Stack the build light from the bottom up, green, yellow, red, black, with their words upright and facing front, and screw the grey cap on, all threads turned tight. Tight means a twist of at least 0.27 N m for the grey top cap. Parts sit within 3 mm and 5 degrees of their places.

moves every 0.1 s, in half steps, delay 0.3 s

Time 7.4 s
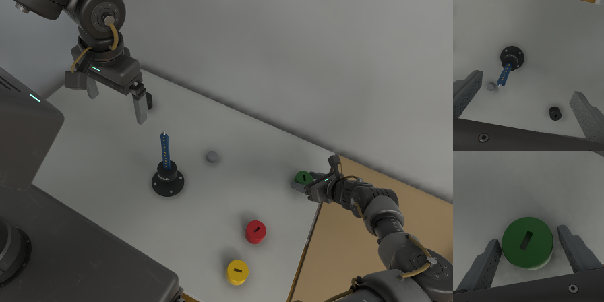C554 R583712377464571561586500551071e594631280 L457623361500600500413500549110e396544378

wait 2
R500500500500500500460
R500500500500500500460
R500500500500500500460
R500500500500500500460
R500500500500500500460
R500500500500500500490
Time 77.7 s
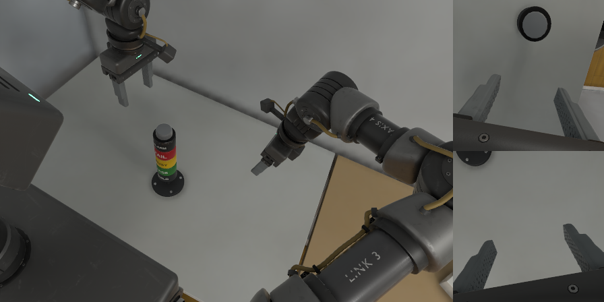C554 R541664362479597515556500583084e581579297 L462632380500600500444500417068e401541375

hold
hold
hold
hold
hold
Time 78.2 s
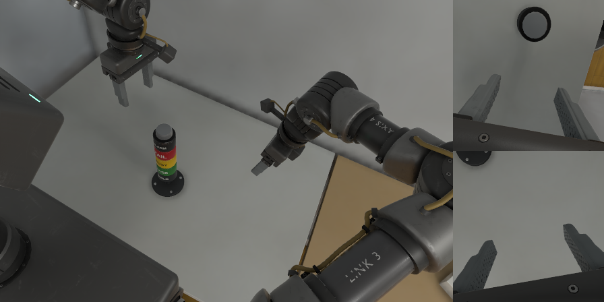C554 R541664362479597515556500583084e581579297 L462632380500600500444500417068e401541375

hold
hold
hold
hold
hold
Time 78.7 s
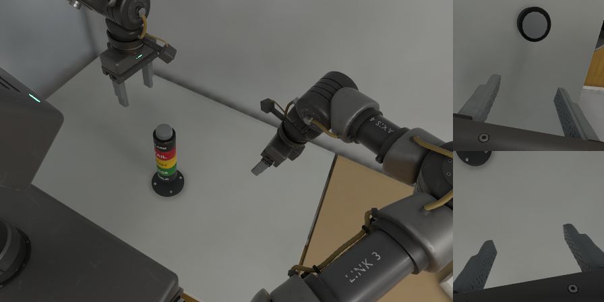C554 R541664362479597515556500583084e581579297 L462632380500600500444500417068e401541375

hold
hold
hold
hold
hold
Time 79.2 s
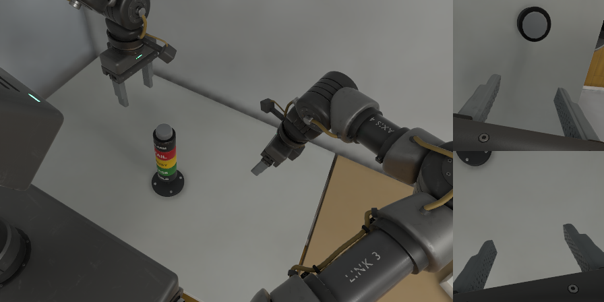C554 R541664362479597515556500583084e581579297 L462632380500600500444500417068e401541375

done
